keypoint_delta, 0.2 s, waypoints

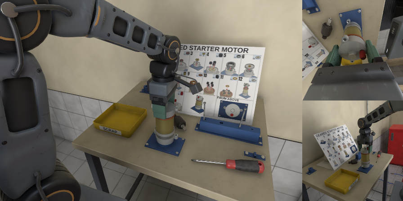R 24 319 484, 0 100 0, -41 0 -91, 65. Base. Camera 471, -3 51 86, 100 6 0

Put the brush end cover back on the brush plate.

R500503500506499514493499485 B500500500
